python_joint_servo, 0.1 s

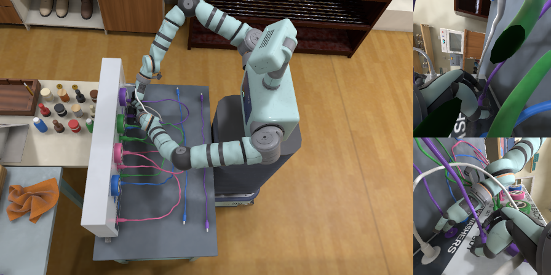R joints 104 51 -121 96 57 -1 2, 571 -97 163, 57 0 -82, 0 100 0, 12, tips 15 22 91, 14 57 91, 5 36 62. L joints 78 21 -95 67 48 -13 3, 572 -83 49, 58 -9 -81, 0 99 -10, 12, tips 14 -22 90, 14 -56 91, 6 -36 62. Torso joints 287. Base. Camera 413 653 1382, -13 -42 -90, -99 5 12
right.servo_j([1.815, 0.884, -2.106, 1.669, 1.001, -0.022, 0.034])
right.gripper.move(0.012)
right.move_thumb(0.015, 0.022, 0.091)
right.move_index(0.014, 0.057, 0.091)
right.move_middle(0.005, 0.036, 0.062)
left.servo_j([1.355, 0.358, -1.660, 1.163, 0.830, -0.221, 0.044])
left.gripper.move(0.012)
left.move_thumb(0.014, -0.022, 0.090)
left.move_index(0.014, -0.056, 0.091)
left.move_middle(0.006, -0.036, 0.062)
torso.move(0.287)
base.move(0.000, 0.000, 0.000)

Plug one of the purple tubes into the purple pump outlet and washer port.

right.servo_j([1.819, 0.879, -2.115, 1.662, 1.000, -0.011, 0.033])
right.gripper.move(0.005)
right.move_thumb(0.015, 0.027, 0.091)
right.move_index(0.014, 0.052, 0.091)
left.servo_j([1.356, 0.357, -1.664, 1.159, 0.832, -0.215, 0.042])
left.gripper.move(0.005)
left.move_thumb(0.014, -0.027, 0.090)
left.move_index(0.014, -0.052, 0.091)
